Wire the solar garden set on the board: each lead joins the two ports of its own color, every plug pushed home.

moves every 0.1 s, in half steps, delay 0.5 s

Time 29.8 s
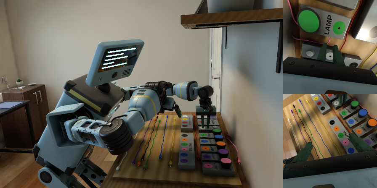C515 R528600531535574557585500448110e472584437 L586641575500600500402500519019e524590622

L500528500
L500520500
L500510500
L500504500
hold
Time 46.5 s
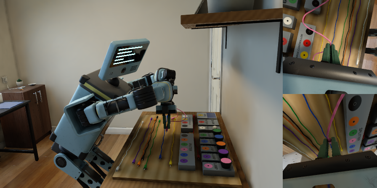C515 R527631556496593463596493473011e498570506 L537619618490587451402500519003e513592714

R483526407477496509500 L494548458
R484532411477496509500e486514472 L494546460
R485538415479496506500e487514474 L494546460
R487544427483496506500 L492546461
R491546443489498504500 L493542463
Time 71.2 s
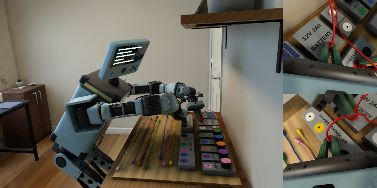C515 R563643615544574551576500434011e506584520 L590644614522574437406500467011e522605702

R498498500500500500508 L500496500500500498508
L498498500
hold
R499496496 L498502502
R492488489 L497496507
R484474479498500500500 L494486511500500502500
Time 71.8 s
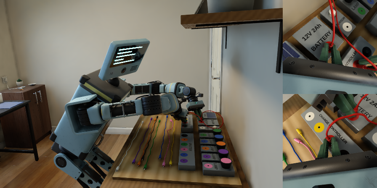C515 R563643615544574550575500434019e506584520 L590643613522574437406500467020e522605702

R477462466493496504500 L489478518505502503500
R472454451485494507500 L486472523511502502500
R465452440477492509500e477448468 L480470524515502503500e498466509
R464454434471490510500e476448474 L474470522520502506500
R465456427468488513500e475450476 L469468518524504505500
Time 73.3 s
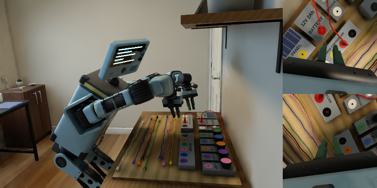C515 R543622576521597511588486454019e492561503 L574627624512594467404502473019e521588702

R460512412464486513500e482490481 L453512509524504505500
R462514412464488513500e482492481 L455516509524504507500
R464518411464488513500e484496483 L457522511524504507500
R465524415466488515500 L459526510524504507500
R465530419466488515500 L461528510524504507500
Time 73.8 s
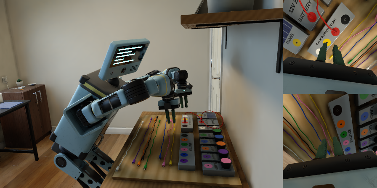C515 R533622554510598484593485468019e488560496 L563625627506599487403503476019e522584700

R470536420464488513500 L465534509526504507500
R475542427466488513500e503510495 L475538507524502505500e515500473
R483546438470488512500 L485538507522502506500e512496469
R491544453473490509500 L491532506517504505500e509492474
R496536468479492508500 L496524503513502504500e507492476
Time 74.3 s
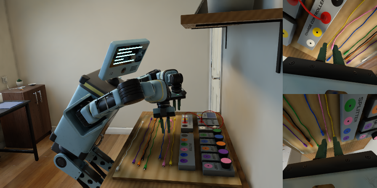C515 R522627528501587451598490485019e483560490 L550630630500599511402502481019e524582696

R499522484487496505500 L498514502509500502500e505492483
R499510494
hold
hold
hold
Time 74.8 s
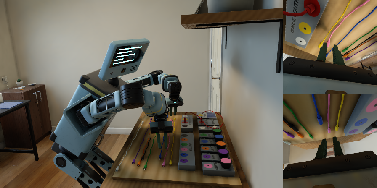C515 R517638512499571430600498496019e485563490 L545639632496595530401501484019e526582690

L503516505500512500481
L506532511500524500500
L506544509500532500500
L505546503500536500500
L504538499500534500500
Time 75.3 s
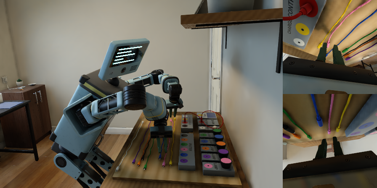C515 R517641509499567426600500498019e487565491 L545641632495594533401500484019e527581688

L502526498500528500500
L495512493500516500500
L487504484e504496489
L478504472e507492476
L473504465
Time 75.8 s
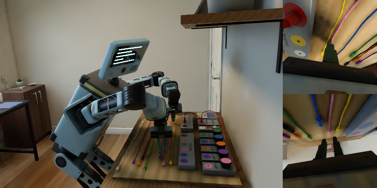C515 R517641509499567426600500498019e487565491 L546651633504594534401500512000e527586689

L475504468
L481504477
L489500488
L495496495500498500500
L498486498506494501500
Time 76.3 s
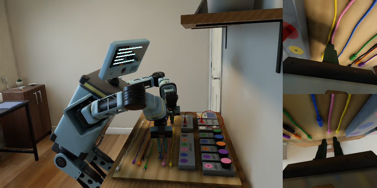C515 R517641510499567426600500498019e487565491 L543652629507594534402500519000e528585687

L498478502515488501500
L499474504522482500500e504464456
L499472504529478500500e501444434
L500470498533478500500e497438423
L501474494533478500500e494450420
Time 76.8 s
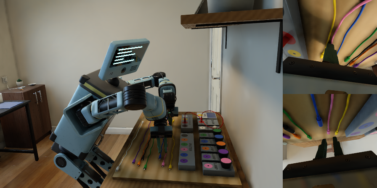C515 R517641509499567426600500498019e487565491 L540651626506594534402500518000e529585683

L502478491531476500500e496474421
L502486489531476500500e500500431
L502494489524482499500e498500439
L500498492518486500500e494492448
L499498496510492500500e494492471
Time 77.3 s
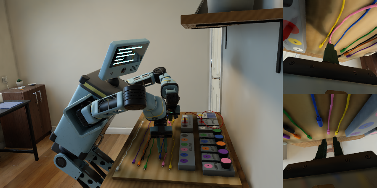C515 R517641509499567426600500498019e487565491 L540644625497581559400498498000e529572665

hold
hold
hold
R500506492500504500500 L500508510500502500519
R500516482500510500500 L500516522
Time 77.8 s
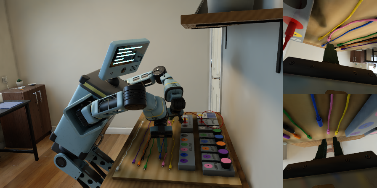C515 R517641509499567426600500498019e487565491 L540641623487568572402500482000e529571651

R500528469500518500500 L497528537500504500500
R499534464500524500500 L495534546500506500500
R496534468500522500500 L496534542
R493530477500514500500 L498528529500502500500
R495524487500506500500 L497522515
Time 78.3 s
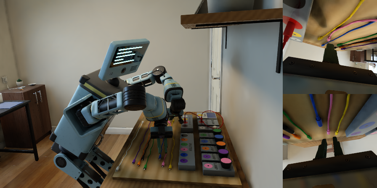C515 R517642508496567426600500495019e487566490 L540643626487567573401500483000e529571652

R497518495 L499518506
R500510500 L500512502
R500504500
hold
hold
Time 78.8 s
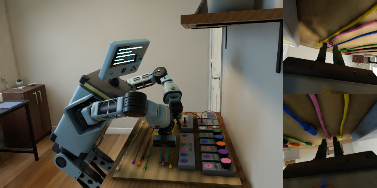C515 R516651500484567427598500479019e487573487 L539651635490567573401500486019e530574659

R500504500500500500481 L500506500500500500481
hold
hold
R500504500
hold
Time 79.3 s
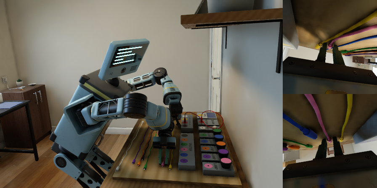C515 R516651500485567427598500479019e488573487 L539652635490567574401500486019e530575659

R500498502506502499500 L502496500494500499500e497488505
R500486502513504495500 L502480498487500498500
R503468504522506489500 L502452489479498496500
R505450505530508486500 L502430479470496494500
R511438502533508483500 L506420460465496491500
R520432498533510483500 L510420437464496491500e479454518
